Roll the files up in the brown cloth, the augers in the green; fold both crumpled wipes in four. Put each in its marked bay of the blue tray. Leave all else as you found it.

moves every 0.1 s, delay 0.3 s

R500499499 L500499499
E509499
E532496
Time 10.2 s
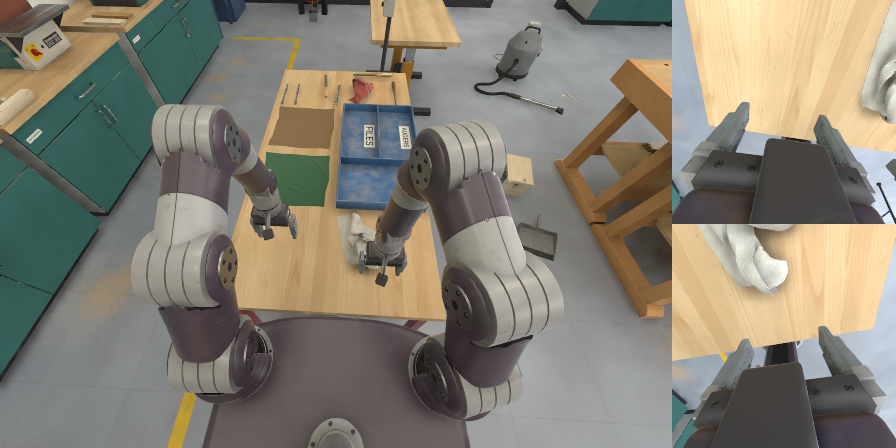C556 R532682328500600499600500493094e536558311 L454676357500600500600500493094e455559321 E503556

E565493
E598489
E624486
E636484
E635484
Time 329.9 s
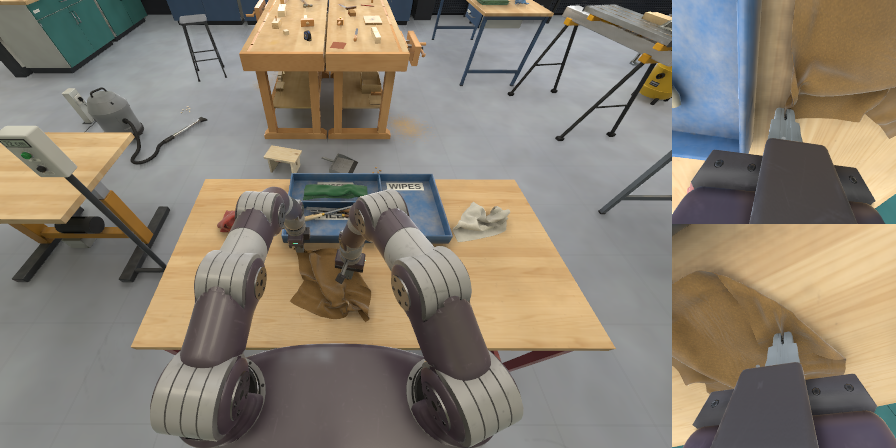C552 R512719361500600500598500478002e522599332 L465716387500600500499500400002e461607340 E500552

hold
R502494500500496500500 L501496498
R503488501500492500500 L501492497
R505480503500487500500 L500487495
R506476504500483500500 L500484495
R507476505500482500500 L500484495
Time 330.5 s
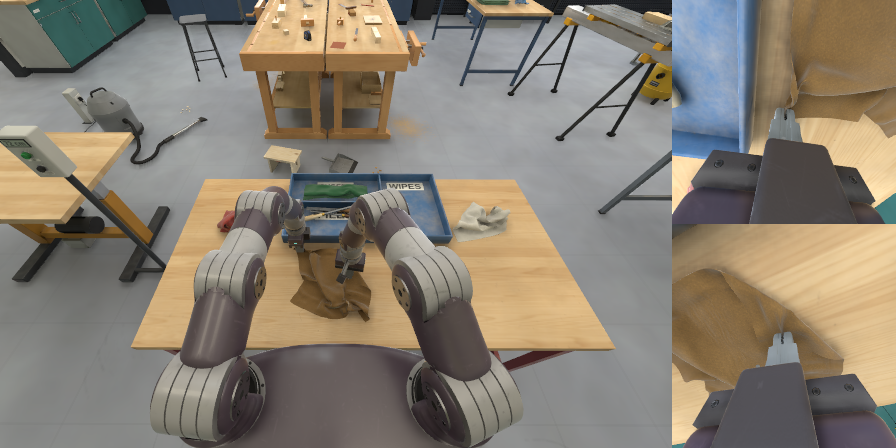C552 R512718361500600501598500482002e522599332 L465715386500600500499500400002e461606340 E500552

R508478506500482500500 L500485495
R509482506499481499500 L500485495
R509484507500481499500 L501484496
R510486508500482500500 L501485496
R510486507500482500500 L500485496
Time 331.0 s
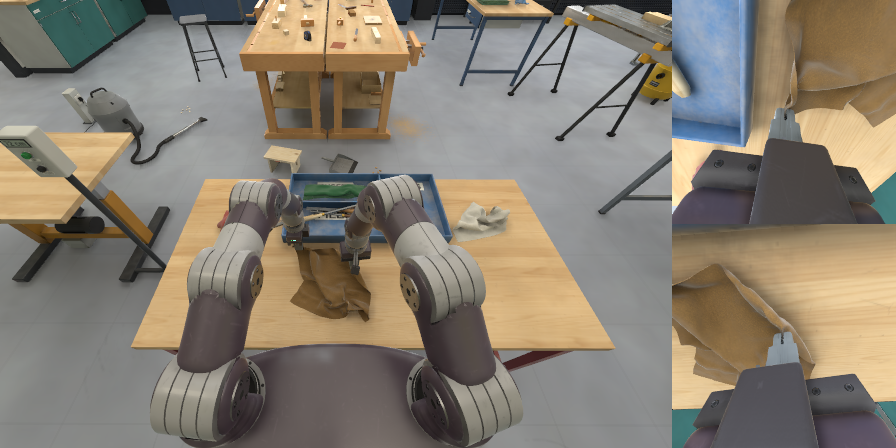C552 R516706364500600501599500514002e525589331 L465707385500600500499500400002e461598339 E500552

R509486507500481500500 L500485496
R509486508500481499500 L500486496
R510487508500482499500 L500486496
R510487507500482500500 L500485496
R509486507500481500500 L501485496
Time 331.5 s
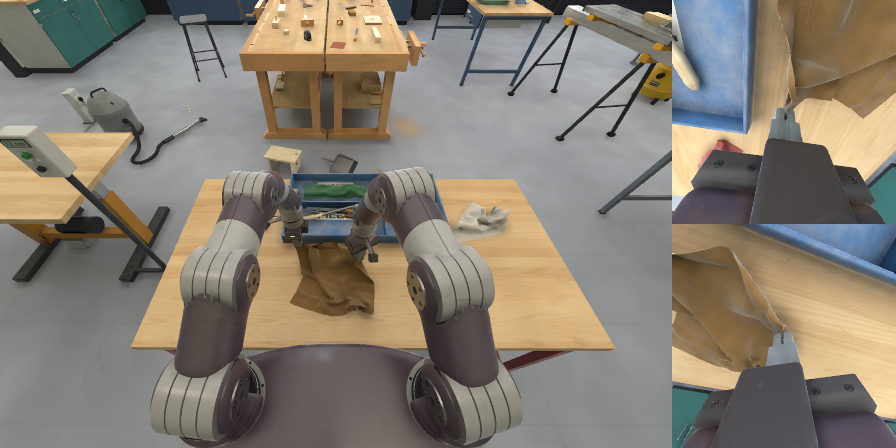C552 R521699368500600500588500548002e529584330 L465700383500600500499500400002e461591337 E500552

R509486507501481499500 L501485496
R509485508501482499500 L500484497501500500500
R509484507502482499500 L500483497502500500500
R508480507504483499500 L500480499504500500500
R507476507506483499500 L501477501506500499500
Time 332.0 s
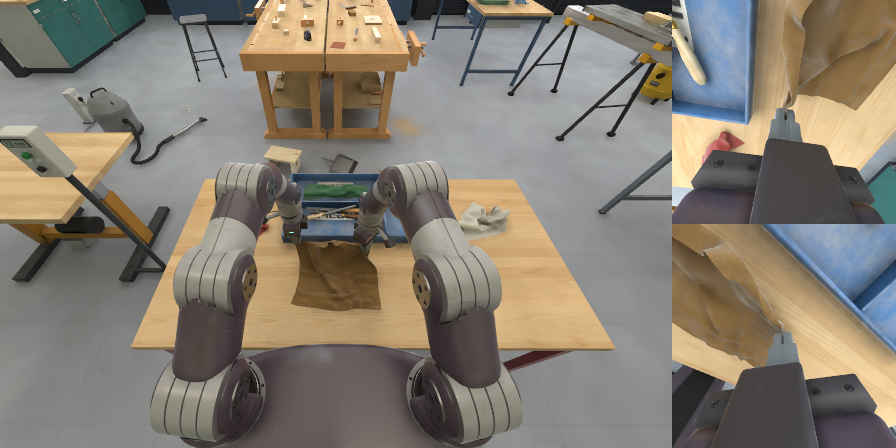C552 R525693372500600500568500573002e533580330 L465693381500600500499500400002e460584334 E500552

R506475506507483498500 L501475501507500499500
R506475506508483498500 L500475501507500499500
R505475507507483498500 L500475501507500499500
R505475507507483498500 L500475502507500500500
R505475507507484498500 L500475502507500500500
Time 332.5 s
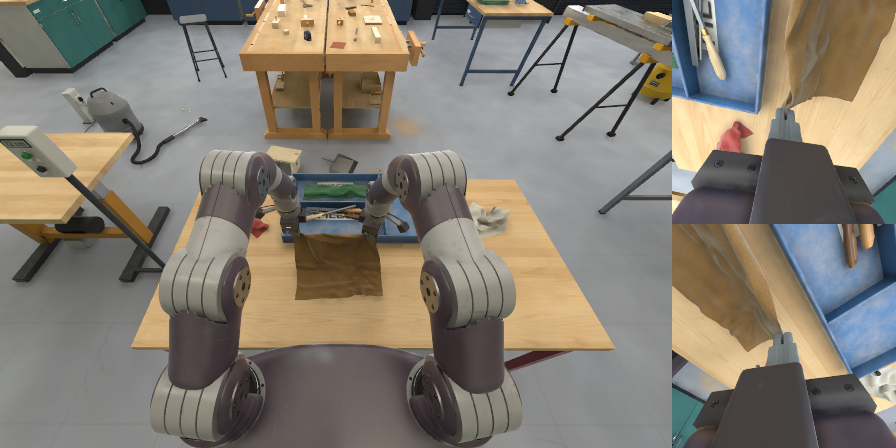C552 R530681377501599510538490592002e536572326 L465680382501599511499511401002e460573329 E500552

R506474507508484499500 L500474502507500499500
R505471507509487499500 L500472503509500499500
R504468507511490499500 L500469504511500499500
R503464508513494499500 L500464505513500500500
R502461509514498500500 L500461506514500500500
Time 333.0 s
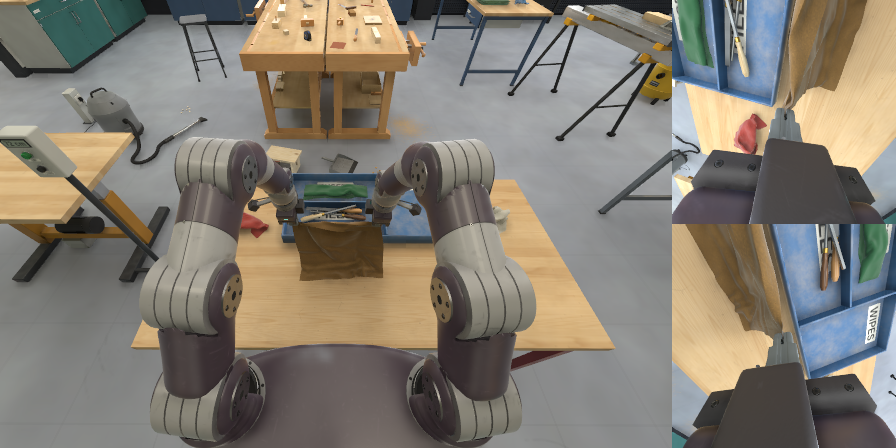C552 R533667381498597524508476597002e539563320 L465667383503597524499524403002e459562321 E500552

R502467507512500500500 L500467505511500499500
R501476505508500500500 L500477504508500499500
R500488503504500500500 L500488503505500500500
R500496501 L500496501
hold
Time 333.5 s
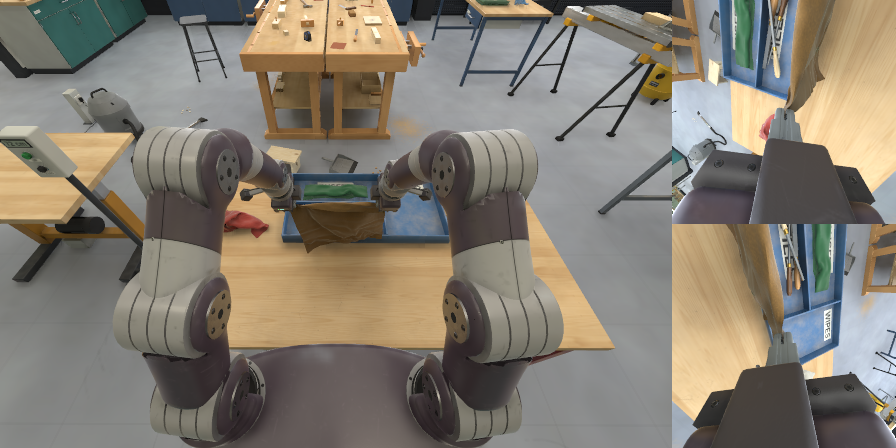C552 R534649386497589545500455589002e541552310 L465649387504589545499545411002e458551311 E500552

hold
hold
hold
hold
L500499498
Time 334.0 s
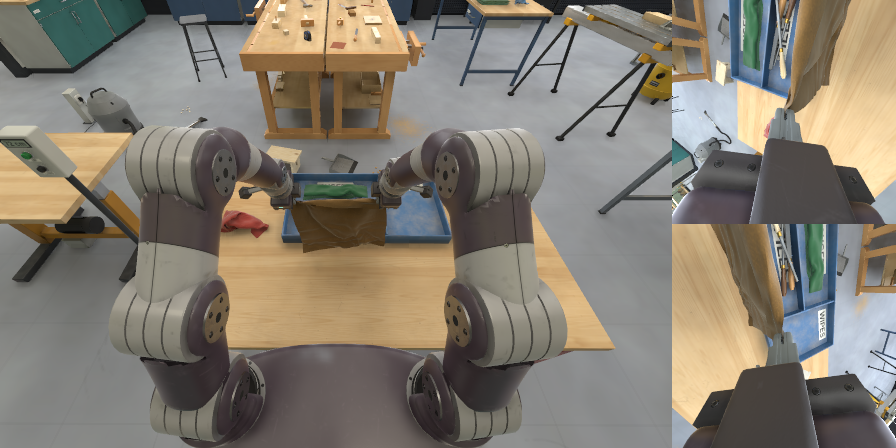C552 R534647386497588547501453588002e541551307 L465647387504588547499547412002e458550308 E500552

hold
R500499498
hold
hold
hold
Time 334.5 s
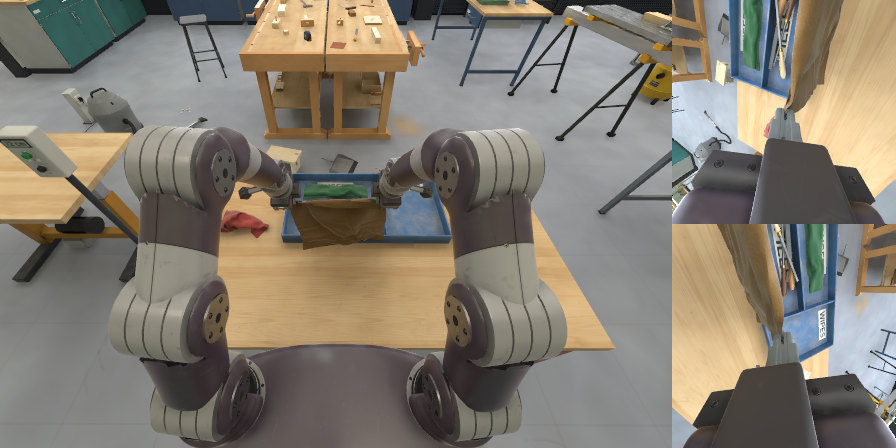C552 R534648386497588547501453588002e541551307 L465647387504588547499547412002e458550308 E500552

hold
hold
hold
hold
hold
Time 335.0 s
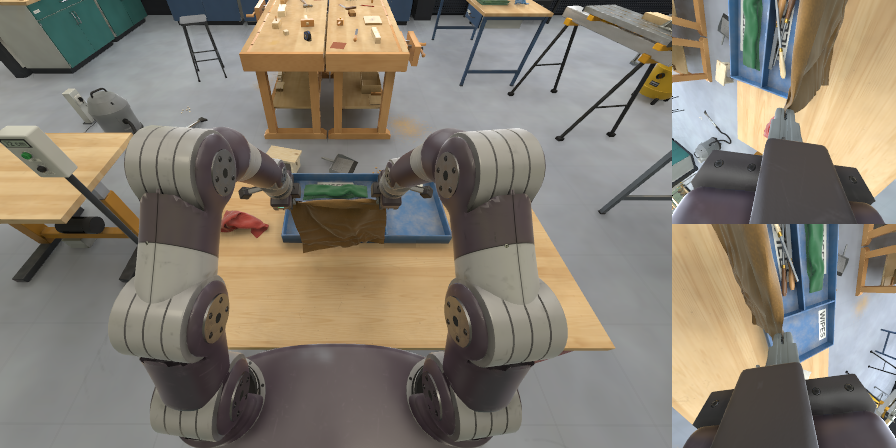C552 R534648386497588547501453588002e541551307 L465647387504588547499547412002e458550308 E500552

hold
hold
hold
hold
hold
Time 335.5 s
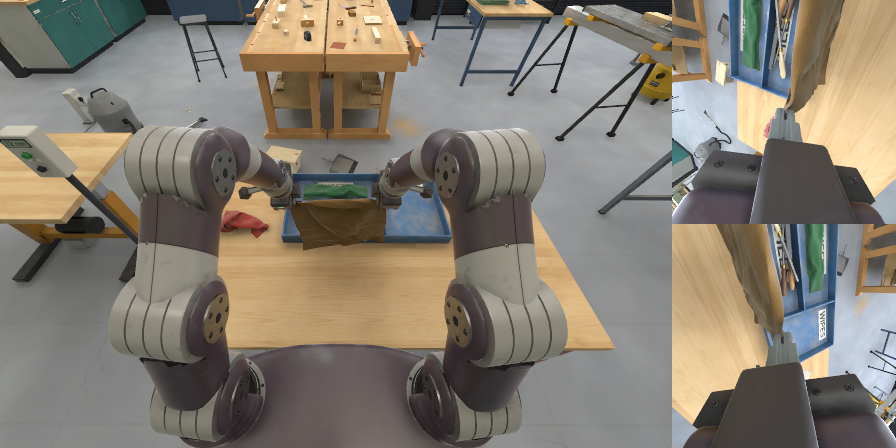C552 R534647386497588547501453588002e541551307 L465647387504588547499547412002e458550308 E500552

hold
hold
hold
hold
R500503502 L500503502
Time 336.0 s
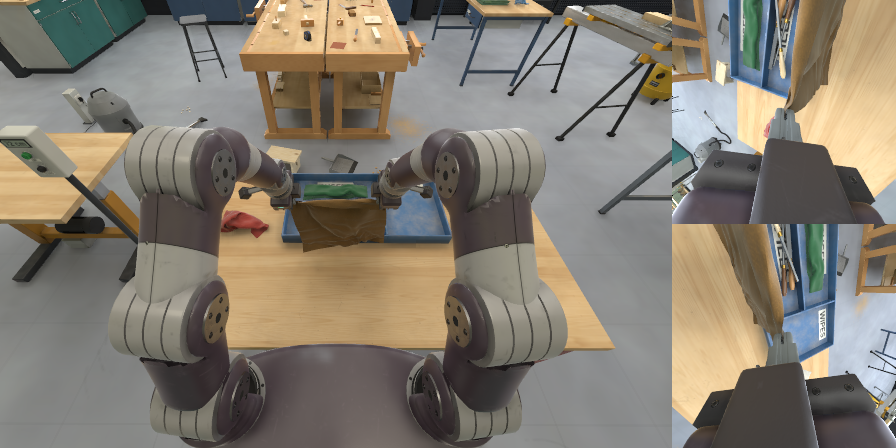C552 R534648386497588547501453588002e541551307 L465647387504588547499547412002e458550308 E500552

R500508503 L500508504
R501513502 L500513502
R501517498500500500500 L499517497499500500500
R501521487498500500500 L499522486497500500500
R500523476497500500500 L500524476497500500500
R499524471496500501500 L500523471497500500500
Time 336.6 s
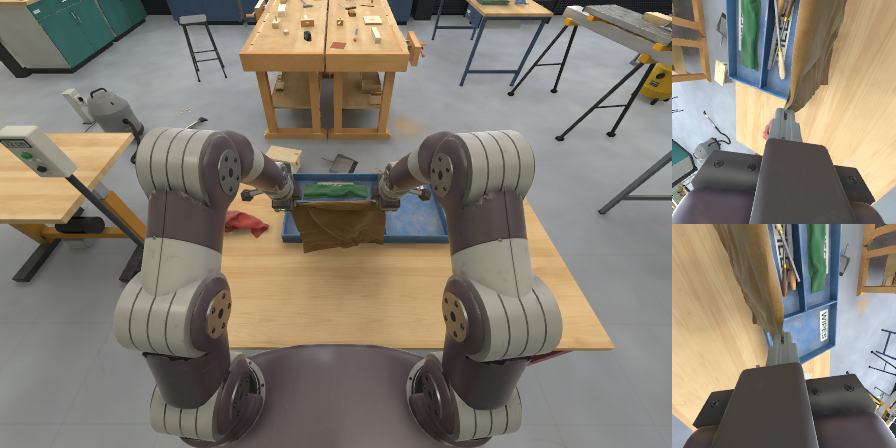C552 R534651387497588547501453588002e541553310 L465651388504588547499547412002e458552311 E500552

R499524471496500501500 L500524470496500500500
R500525472496500500500 L500525471495500500500
R500525472496500500500 L499526473495500500500
R499525472495500500500 L500525473495500500500
R499525472494500500500 L500525471495500500500
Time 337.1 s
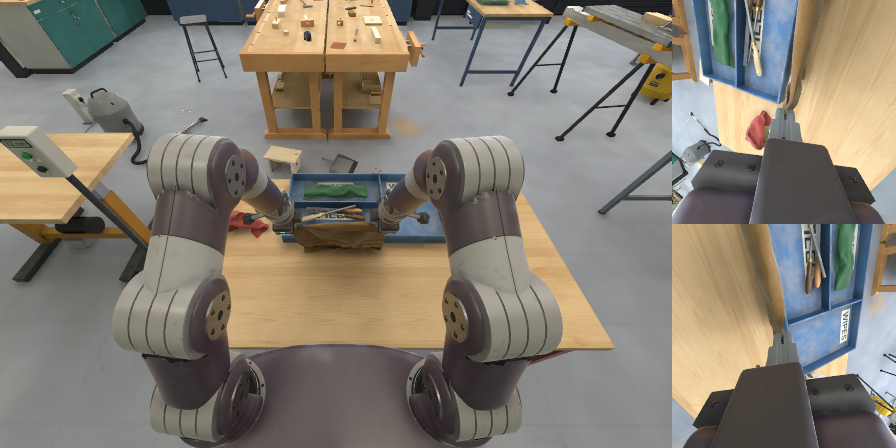C552 R534665375496591541501459591002e541556312 L465665376504591541499541409002e458555313 E500552

R500525471494500499500 L500525471495500501500
R500525471495500499500 L500525471495500501500
R500525471495500499500 L500524472495500501500
R500525472495500500500 L500525472494499501500
R500525472494500500500 L500526472494499501500
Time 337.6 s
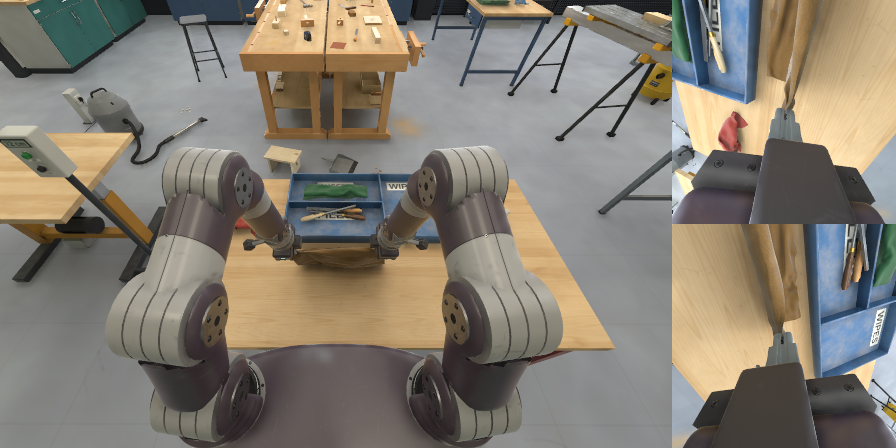C552 R534680360496595532501468595002e540561314 L465680361504595532499532405002e459561314 E500552

R500526472494500500500 L500525472494500501500
R500525472494500499500 L500524471494500501500
R499525471493500499500 L500525471493500501500
R499525471492500499500 L499525472493500501500
R500525471492500499500 L499525471492500501500
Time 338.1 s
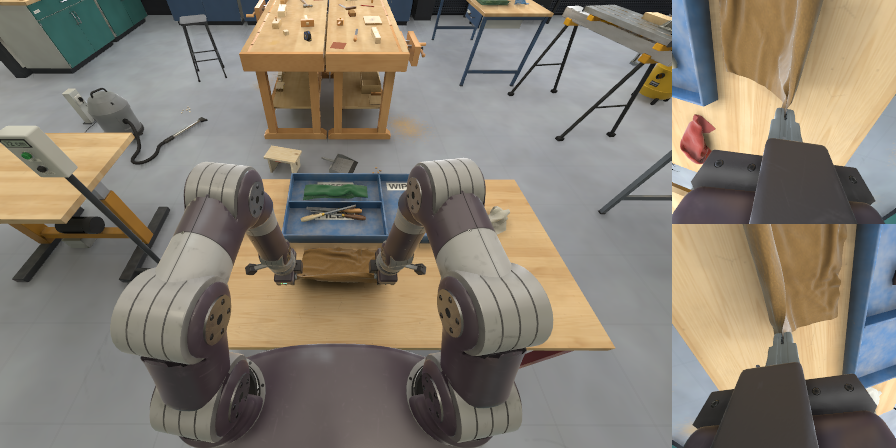C552 R534694345497598522501478598002e538569318 L465694346503598521499521402002e461569316 E500552

R500526471492500499500 L500525471492500501500
R500525472493500499500 L500525471492500501500
R500524472493501499500 L500524473493500501500
R500521473494501499500 L499521474494500501500
R500516477496500499500 L499516477
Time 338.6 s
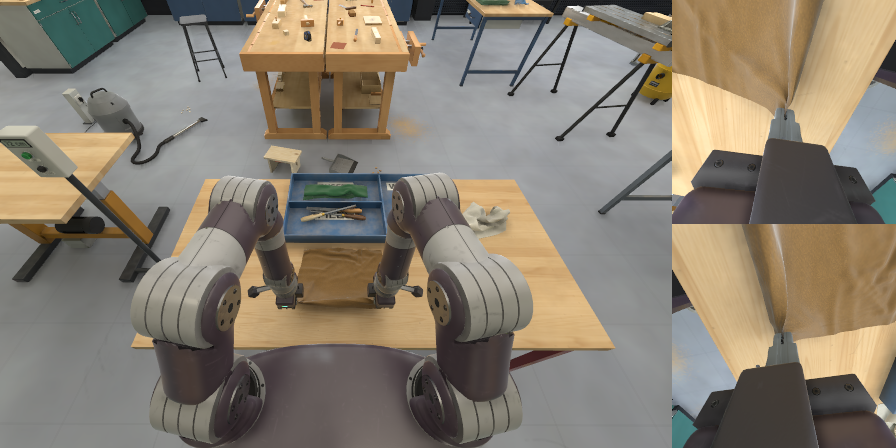C552 R534708330499600507501493600002e535580323 L464708331501600507499507400002e463580321 E500552

R500510481 L500510481499500500500
R500506486 L500506485
R501505489 L500504489
R501502494 L500502494
R500500498 Le485502438
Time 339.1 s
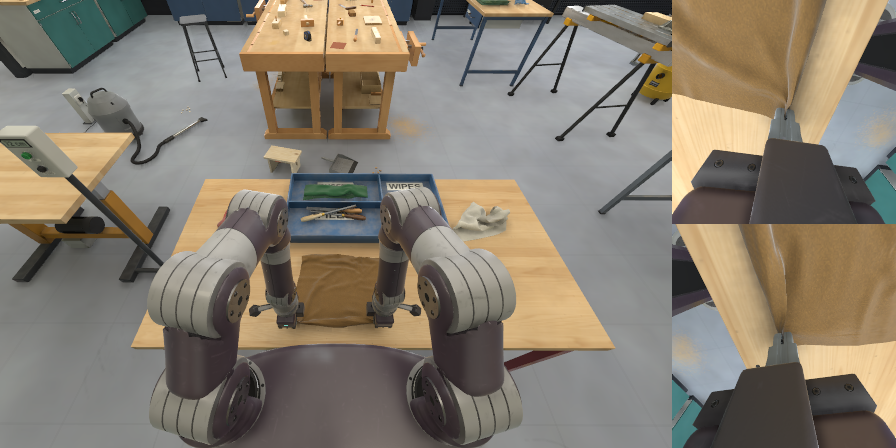C552 R534717318500600500501500600002e532591325 L464717319500600500499500400002e466590324 E500552

Re509498462 Le488499456
Re517500430 Le489500458
Le489500456
Le489500457
Le489500457
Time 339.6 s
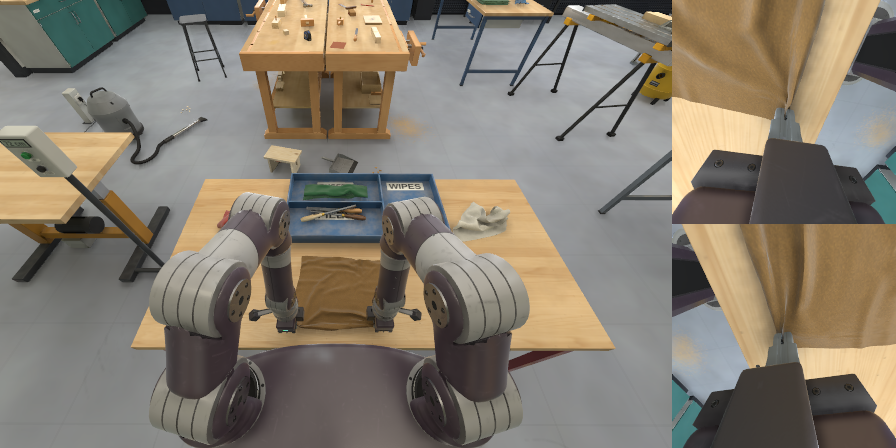C552 R534719317500600500501500600002e533592320 L464719317500600500499500400002e467592323 E500552

Le489500457
Le489500457
Le489500456
hold
hold
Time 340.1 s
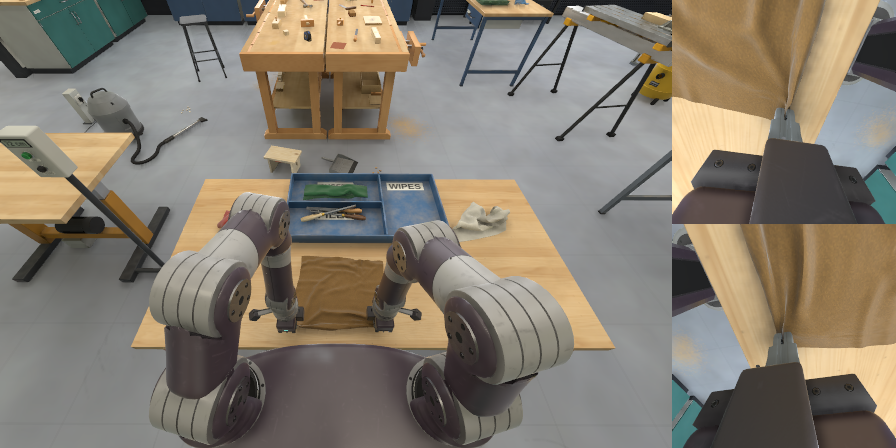C552 R534719317500600500501500600002e536592307 L464718317500600500499500400002e467592323 E500552

hold
R500500500500500500540 L500500500500500500540
R500499499500500500540 L500500499500500500540
R500499499500500500529 L500500499500500500532
hold
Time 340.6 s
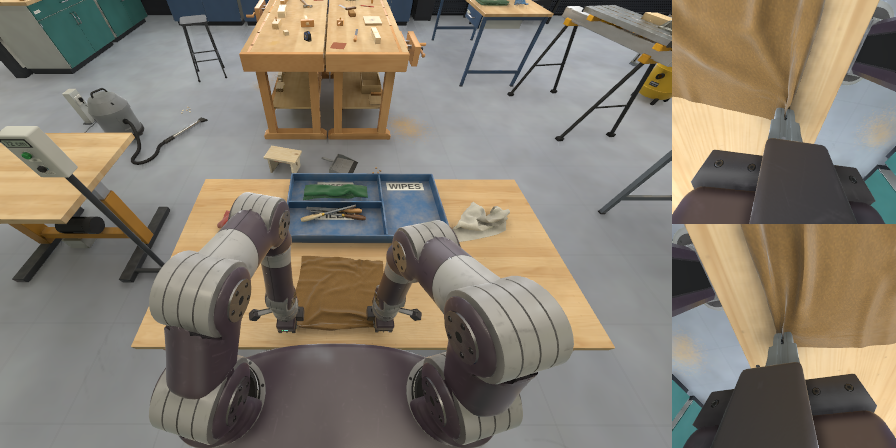C552 R534719317500600500501500600003e536592308 L464718317500600500499500400002e467592324 E500552

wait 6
R500499500
hold
hold
hold
R501495499 L499494499
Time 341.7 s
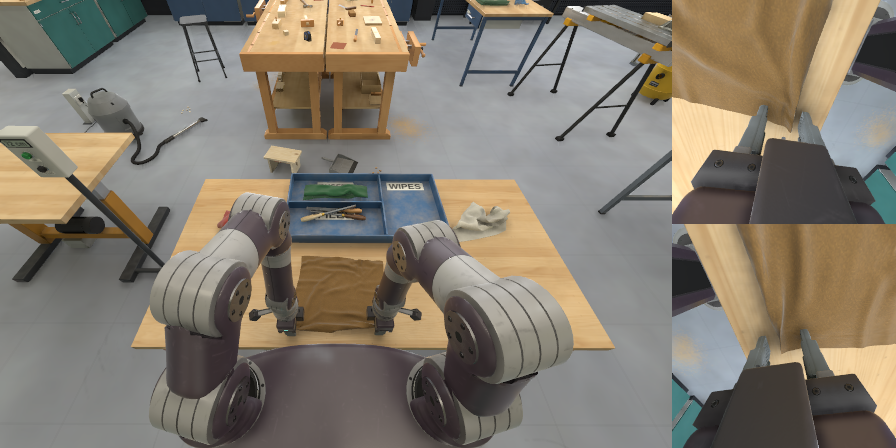C552 R534719317500600500501500600045e536592308 L464719317500600500499500400045e467592324 E500552

R502489498 L498488498
R502482498 L498482498
R502478500 L497478500
R503478511 L497478511
R504480524 L498480524
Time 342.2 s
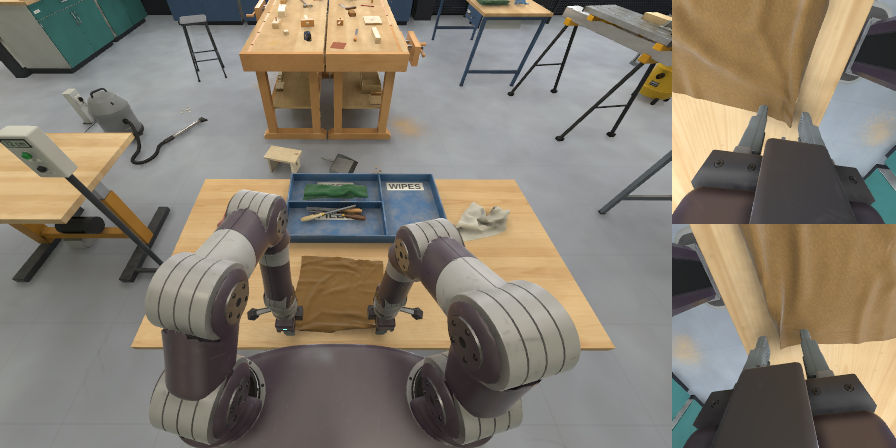C552 R534716316500600500501500600045e536590307 L464716317500600500499500400045e466589323 E500552

R504483535 L498482536
R503485541 L497484541
R503485544 L497485543
R504484544 L498485543500500500500
R504484543 L498484544
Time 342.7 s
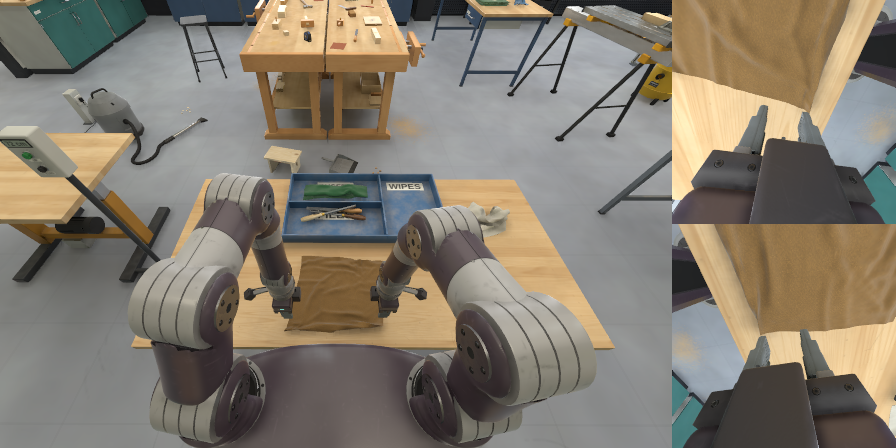C552 R536705328500600500501500600045e539582307 L462704329500600500499500400045e462578322 E500552

R503485541 L498485542
R503487534 L498488534
R502490525 L498491524
R501494512 L499494512
R500498502
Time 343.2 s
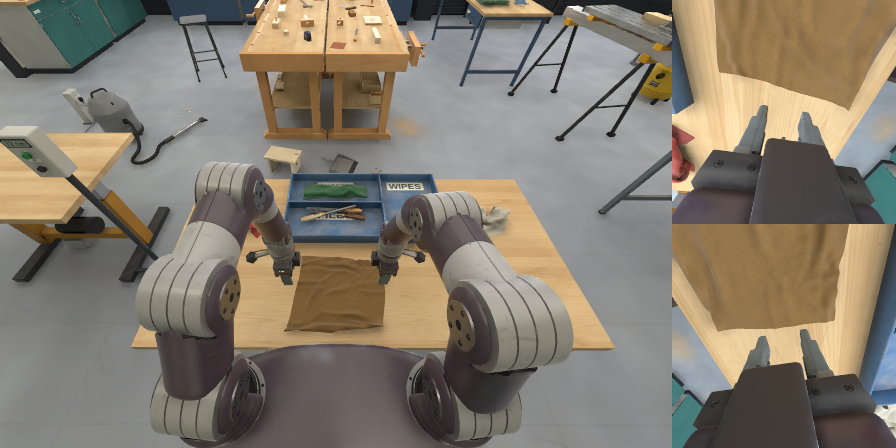C552 R538697352500600499501501600045e541581314 L461697352500600500499500400045e459575324 E500552

hold
hold
B501500500
B507500500
B519499500
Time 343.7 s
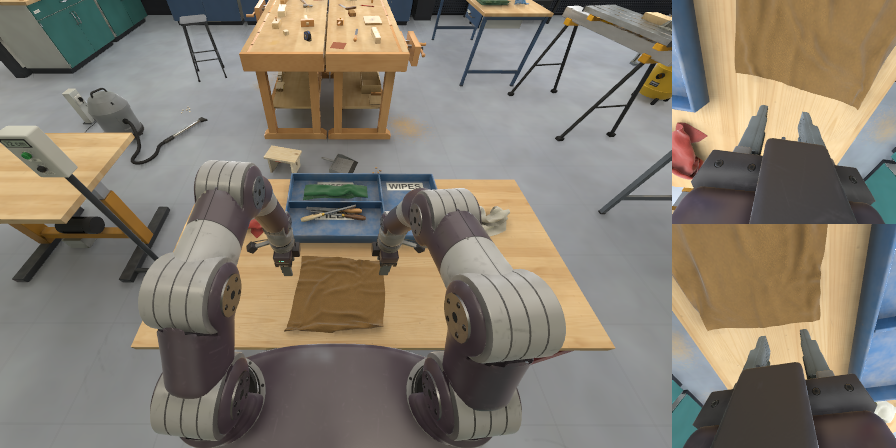C552 R538695356500600500501500600045e542582316 L460695357500600500499500400045e458575326 E500552

B532498500
B542498500
B550498500
B554498500
B554498500
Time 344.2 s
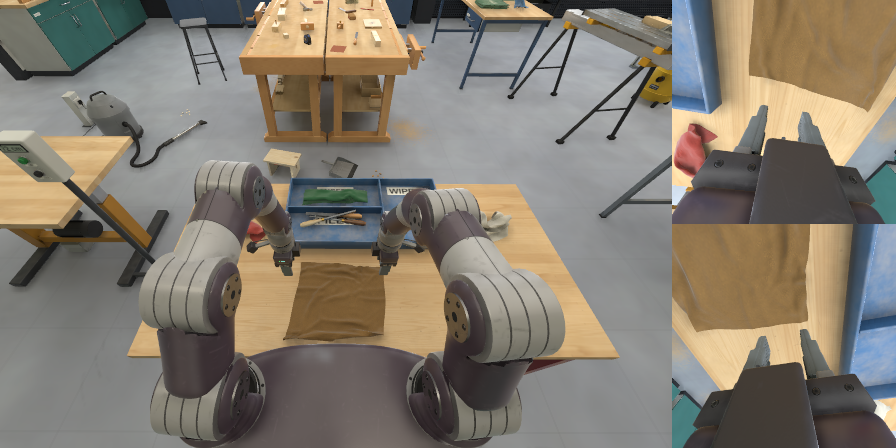C551 R538695358500600500501500600045e542582316 L461694358500600501499501400045e458575325 E500552

B551498500
B545498500
B535498501
B523498501
B510499500
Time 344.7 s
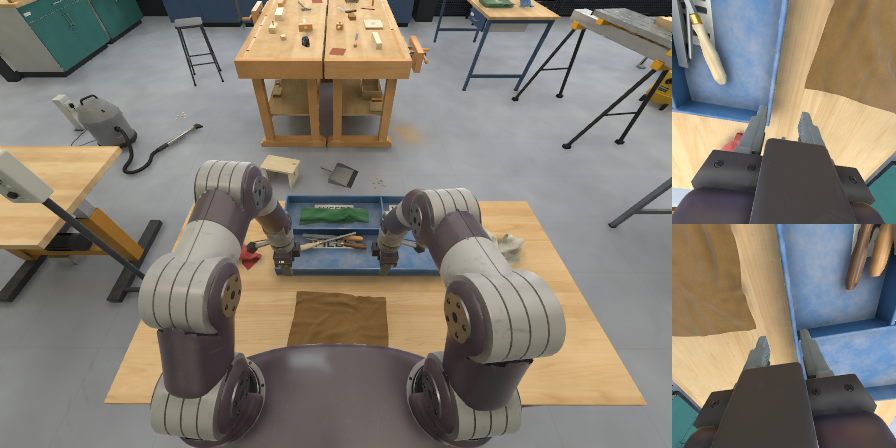C552 R538695356500600500501500600045e542582312 L461695357500600500499500400045e458575322 E500552

hold
hold
hold
hold
hold
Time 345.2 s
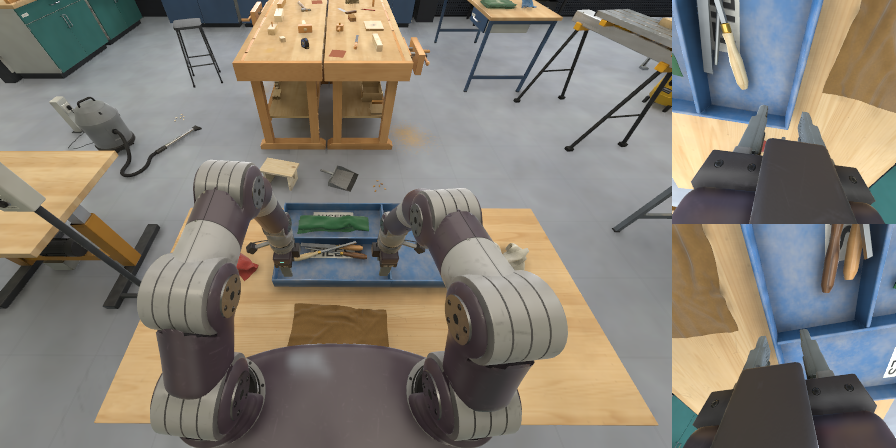C552 R538695356500600500501500600045e542581315 L460695356500600500499500400045e458575325 E500552

hold
hold
hold
R493500505500502500481 L504503507500497500488
R485503514500504500500 L510507519500492500500
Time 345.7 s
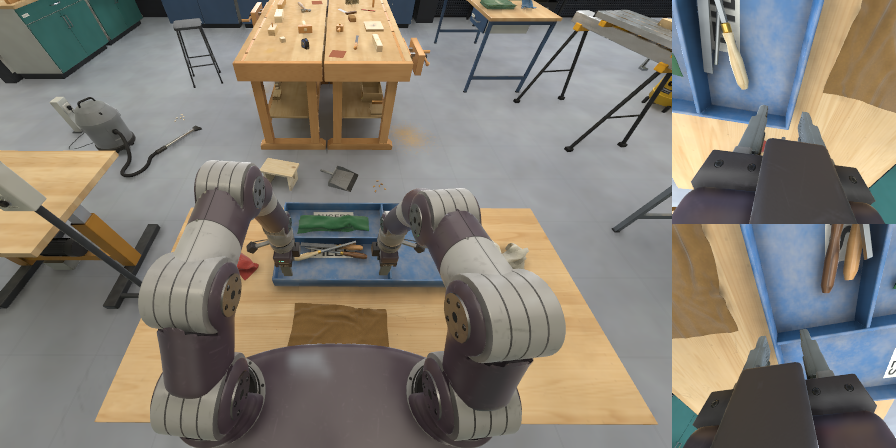C552 R538695356500600500501500600045e542582315 L460695357500600500499500400045e458575325 E500552

R477505523500506500500 L515512530500488500500
R471506529500508500500 L519515537500485500500
R468506530501508500500 L520517538501485499500
R469506528501507500500 L518516534501487499500
R474505523501505501500 L513516522501492500500
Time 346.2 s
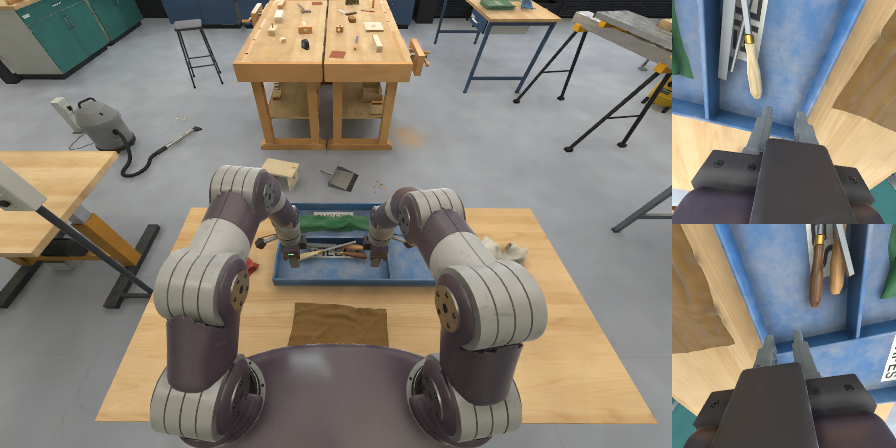C552 R531697364500600499508501600026e538585319 L465699367499600499512500401033e461581329 E500552

R479505519 L507516510501497500500
R483505515 L504515504
R486504513 L503515503
R491503509 L502515502
R495503504 L501514500
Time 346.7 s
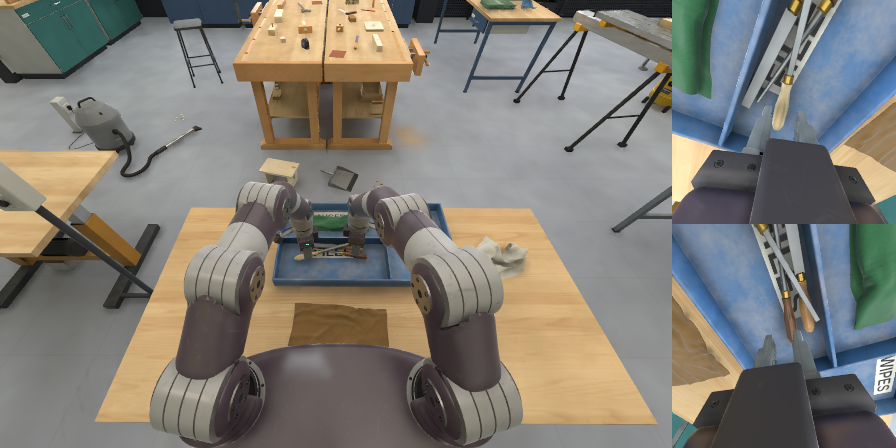C552 R518700377500600500517500598026e530596326 L472708379500600499528500404033e465597335 E500552

R497502501 L500511499
L500508498
L500503499
R500499499
hold
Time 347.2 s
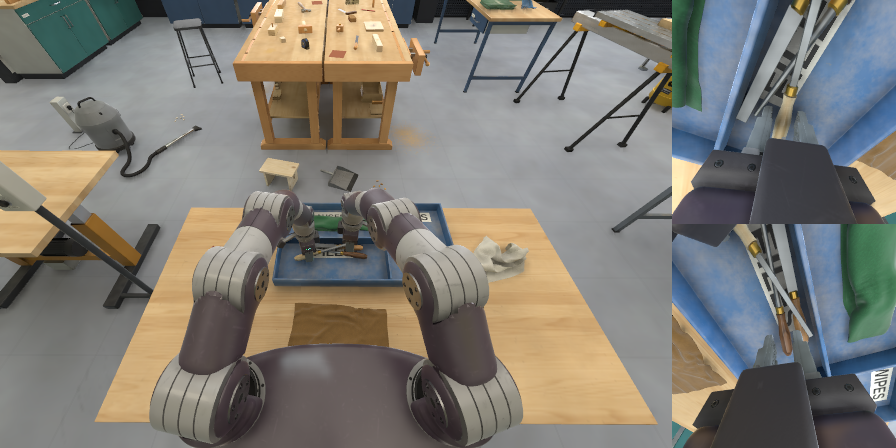C552 R513703381500600500517500599026e528602328 L473716380500600500528500404033e466604336 E500552

hold
L500499499500500500467
hold
hold
hold
hold
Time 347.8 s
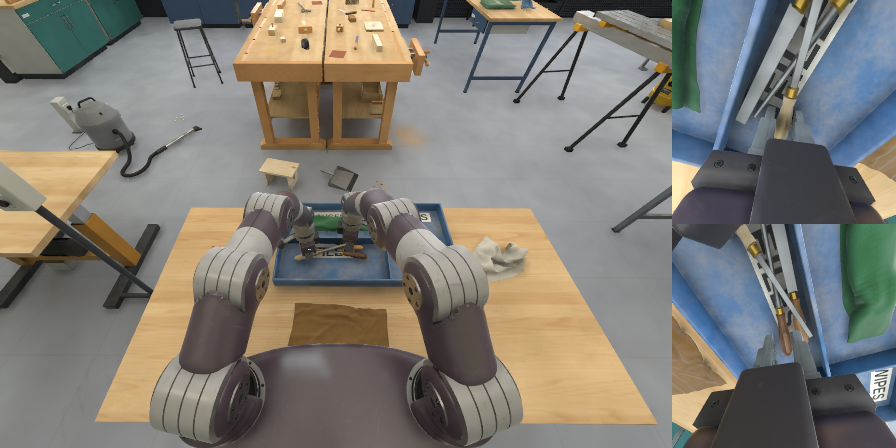C552 R513703381500600500517500599026e528602329 L473717381500600500528500404021e466605337 E500552

hold
R501497499 L500496498
R502494499 L499492497
R503491499 L499487496
R503491499 L499485493
R502493499 L499486485
R501496498 L498489476
L498490470
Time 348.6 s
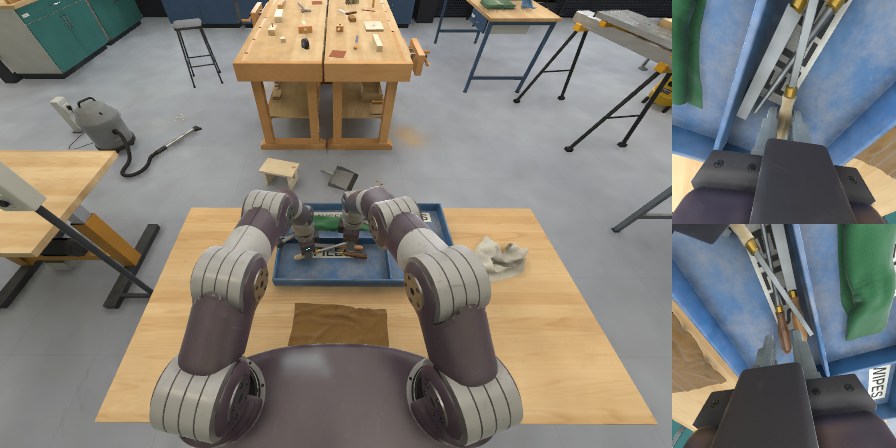C552 R514701381500600500517500599026e528600328 L473714380500600500528500404020e466602336 E500552

R499499499 L499489469500501500500
R496500500 L502485469500504500500
R493501500 L504481468499507500500
R492503500 L506485463499509500500
R491505500 L508492458499510500500
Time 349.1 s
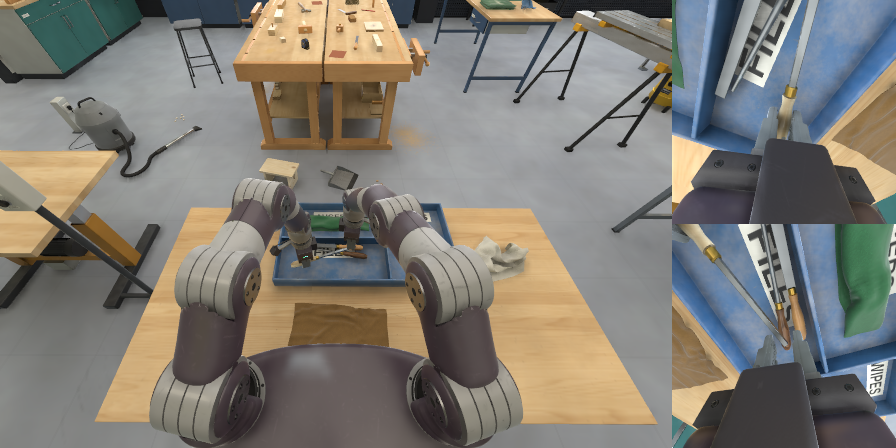C552 R514699381500600500517500599026e528599328 L472708368500600501527501404020e466590332 E500552

R491506500 L510497455499511500500
R492505500 L511500453500510500500
R494505500 L511505454500509500500
R496504499 L511509456499508500500
R498504499 L511511457499507500500
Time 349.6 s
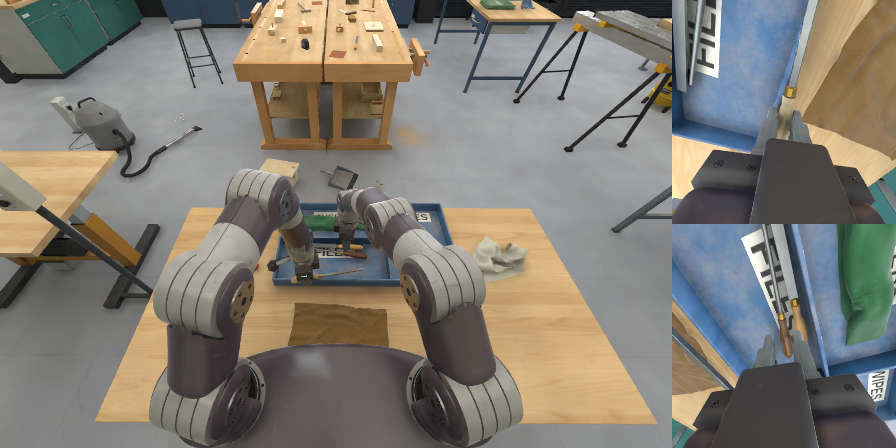C552 R510701382500600500517500599026e526602329 L476702347500600500511500401020e470579324 E500552

R498503499 L510512457500507500500
R498503499 L510512458500507500500e522511488
R498502499 L510512460500506500500e523512488
R499501500 L507514470e519515493
L503516481
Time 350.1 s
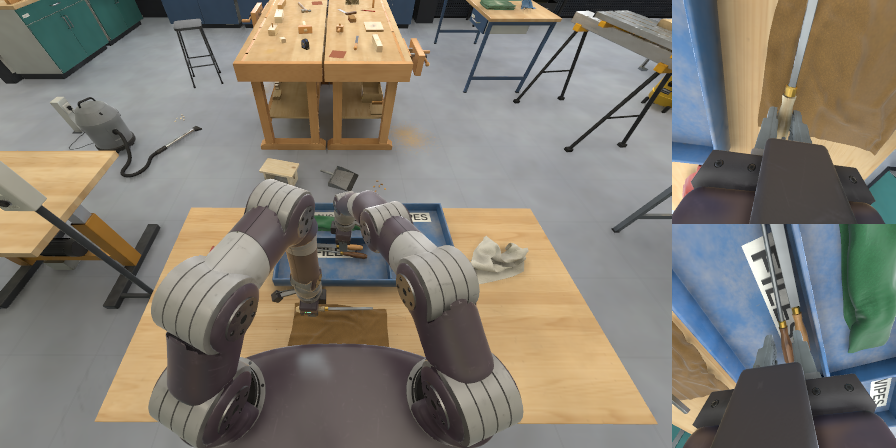C552 R507704382500600500517500599026e524605329 L481708323500600500496500400020e479581317 E500552

L501514491
R500499499 L501512496500501500500
L501509499
L500505499
L500502499
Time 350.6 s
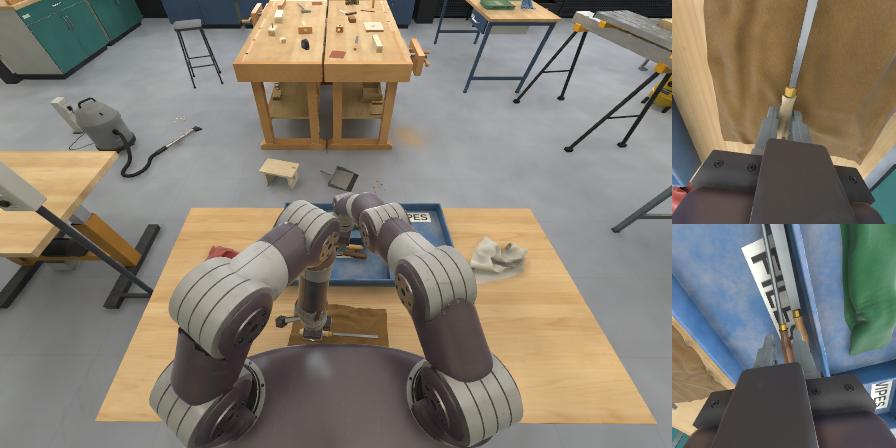C552 R507705383500600500517500599026e524606330 L484716310500600500491500400020e488589314 E500552

hold
hold
hold
R500499499500500500496 L500499500500500500510
hold
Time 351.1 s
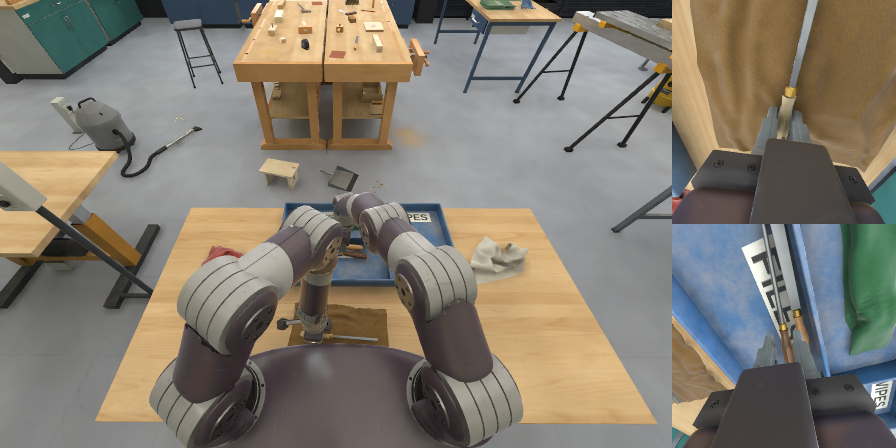C552 R507705383500600500517500599026e524606330 L485719309500600500490500401020e489592314 E500552

hold
hold
hold
hold
hold
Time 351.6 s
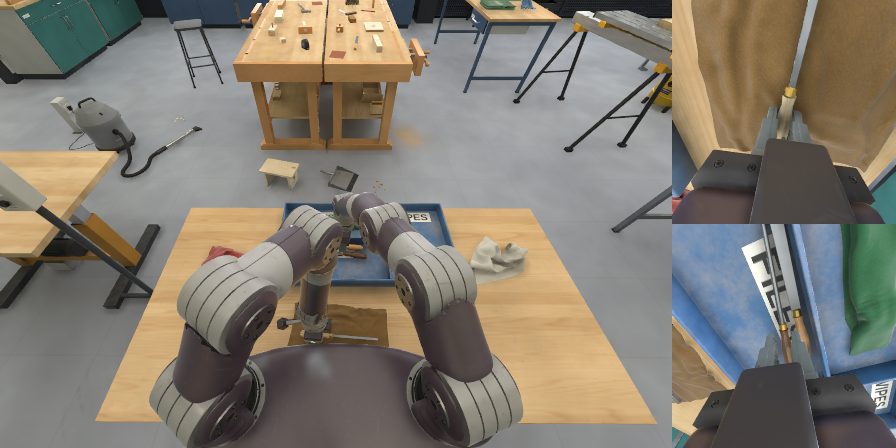C552 R507705383500600500517500599022e524606330 L485719310500600500490500401020e489592314 E500552

L500499499500500500497
hold
hold
hold
hold
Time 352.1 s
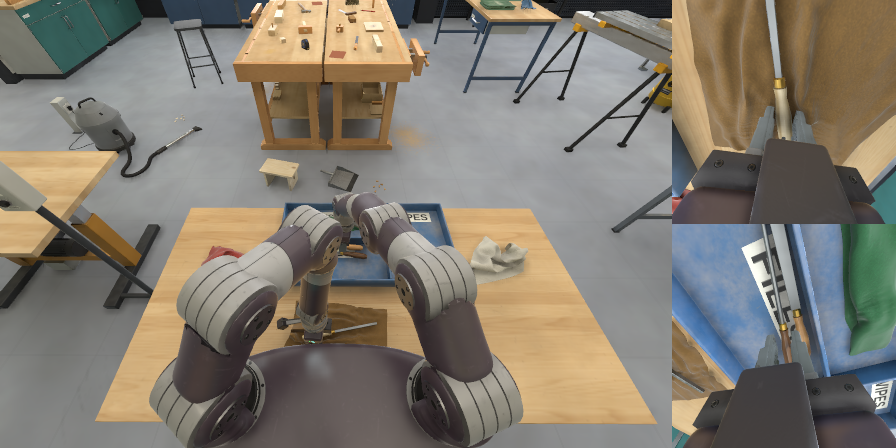C552 R507705383500600500517500599022e524606330 L485719310500600500490500401028e489592314 E500552

hold
L500500499500500500503
hold
hold
L500499499500500500497
hold
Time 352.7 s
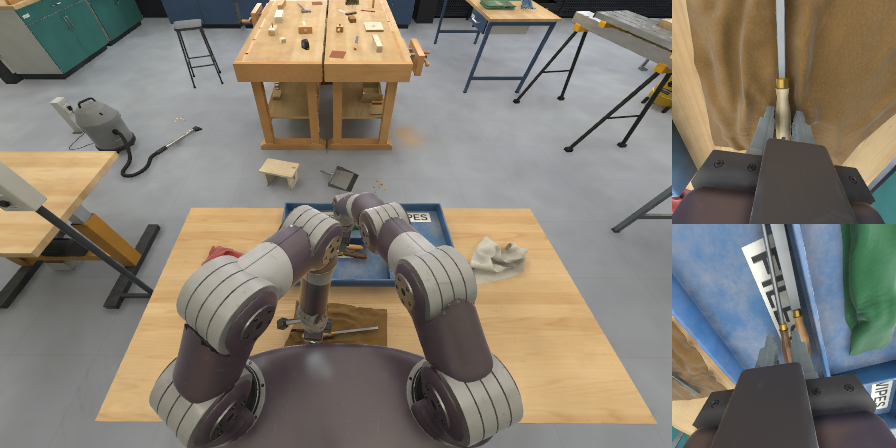C552 R507705383500600500517500599022e524606330 L485719310500600500490500401029e489592314 E500552

hold
R500500499 L500494499
R500502498 L500489499
R500504497 L500483499
R500505497 L498479500500499500503
